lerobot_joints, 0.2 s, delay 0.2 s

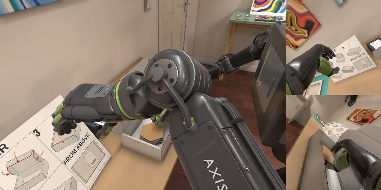R joints 25 44 -53 119 47 -26 -12, 417 -18 59, 39 41 -83, 31 78 54, 41, tips 15 18 124, 24 74 125, 7 74 125, -10 41 66, -21 39 60. L joints 80 79 -50 125 65 -73 45, 470 327 353, 38 0 -93, -93 1 -38, 40, tips 15 -19 124, 21 -74 125, 4 -75 126, -12 -75 122, -28 -77 109. Torso joints 453. Base. Camera 273 529 614, 29 -75 -60, -94 -33 -5
{"right_j1.pos": 24.9, "right_j2.pos": 43.7, "right_j3.pos": -52.6, "right_j4.pos": 119.3, "right_j5.pos": 47.3, "right_j6.pos": -25.9, "right_j7.pos": -12.0, "right_grip.pos": 43, "right_thumb_x.pos": 14.8, "right_thumb_y.pos": 18.3, "right_thumb_z.pos": 123.8, "right_index_x.pos": 23.6, "right_index_y.pos": 74.2, "right_index_z.pos": 125.2, "right_middle_x.pos": 6.6, "right_middle_y.pos": 74.4, "right_middle_z.pos": 125.0, "right_ring_x.pos": -10.0, "right_ring_y.pos": 40.6, "right_ring_z.pos": 66.2, "right_little_x.pos": -21.2, "right_little_y.pos": 38.9, "right_little_z.pos": 59.7, "left_j1.pos": 80.3, "left_j2.pos": 79.4, "left_j3.pos": -49.5, "left_j4.pos": 125.4, "left_j5.pos": 65.1, "left_j6.pos": -73.4, "left_j7.pos": 45.0, "left_grip.pos": 42, "left_thumb_x.pos": 15.2, "left_thumb_y.pos": -19.3, "left_thumb_z.pos": 124.5, "left_index_x.pos": 21.0, "left_index_y.pos": -74.4, "left_index_z.pos": 125.3, "left_middle_x.pos": 4.1, "left_middle_y.pos": -74.7, "left_middle_z.pos": 125.6, "left_ring_x.pos": -12.4, "left_ring_y.pos": -74.8, "left_ring_z.pos": 121.7, "left_little_x.pos": -27.5, "left_little_y.pos": -77.0, "left_little_z.pos": 109.2, "t1.pos": 453.4, "forward.pos": 0.0, "left.pos": 0.0, "turn_left.pos": 0.0}

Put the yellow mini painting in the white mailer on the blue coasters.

{"right_j1.pos": 28.7, "right_j2.pos": 45.7, "right_j3.pos": -49.0, "right_j4.pos": 125.7, "right_j5.pos": 49.3, "right_j6.pos": -33.4, "right_j7.pos": -6.9, "right_grip.pos": 42, "right_thumb_x.pos": 14.7, "right_thumb_y.pos": 18.6, "right_thumb_z.pos": 123.8, "right_index_x.pos": 23.6, "right_index_y.pos": 74.7, "right_index_z.pos": 125.2, "right_middle_x.pos": 6.8, "right_middle_y.pos": 73.9, "right_middle_z.pos": 124.9, "right_ring_x.pos": -10.1, "right_ring_y.pos": 40.7, "right_ring_z.pos": 66.6, "right_little_x.pos": -21.0, "right_little_y.pos": 38.9, "right_little_z.pos": 59.7, "left_j1.pos": 80.3, "left_j2.pos": 79.4, "left_j3.pos": -49.5, "left_j4.pos": 125.4, "left_j5.pos": 65.1, "left_j6.pos": -73.5, "left_j7.pos": 45.0, "left_grip.pos": 42, "left_thumb_x.pos": 15.3, "left_thumb_y.pos": -19.0, "left_thumb_z.pos": 124.5, "left_index_x.pos": 21.0, "left_index_y.pos": -74.7, "left_index_z.pos": 125.7, "left_middle_x.pos": 4.1, "left_middle_y.pos": -75.2, "left_middle_z.pos": 125.2, "left_ring_x.pos": -12.5, "left_ring_y.pos": -74.6, "left_ring_z.pos": 121.7, "left_little_x.pos": -27.5, "left_little_y.pos": -76.9, "left_little_z.pos": 109.2, "t1.pos": 453.5, "forward.pos": -0.1, "left.pos": -0.1, "turn_left.pos": 0.0}
